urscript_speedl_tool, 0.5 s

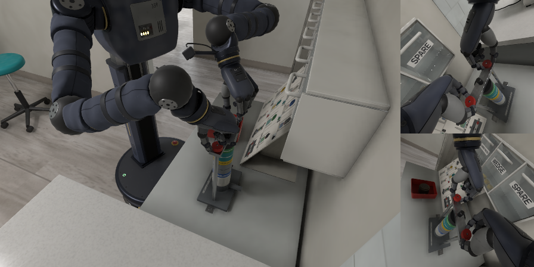R 36 410 407, -1 100 0, 90 1 44, 11, tips 15 31 124, 15 70 126, 6 44 74, -10 40 66, -21 39 59. L 91 410 516, 1 100 1, -51 0 86, 11, tips 19 -29 124, 15 -64 126, 7 -45 63, -10 -43 56, -22 -42 51. Camera 661, 0 68 74, 100 0 0

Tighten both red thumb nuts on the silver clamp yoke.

speedl(in_tool([-0.001, -0.001, -0.002, -0.01, 0.00, 1.63]), a=5) # right
rq_move(255) # right
set_thumb([0.002, 0.029, -0.010]) # right
set_index([0.004, -0.033, -0.009]) # right
set_middle([0.001, 0.001, -0.005]) # right
set_ring([0.000, 0.000, -0.006]) # right
set_little([0.002, 0.000, -0.006]) # right
speedl(in_tool([0.003, 0.000, -0.003, 0.00, 0.01, 1.47]), a=5) # left
rq_move(255) # left
set_thumb([-0.007, 0.002, 0.000]) # left
set_index([0.000, 0.005, -0.003]) # left
set_middle([0.000, 0.000, 0.000]) # left
set_ring([0.000, 0.000, 0.000]) # left
set_little([0.000, 0.000, 0.000]) # left
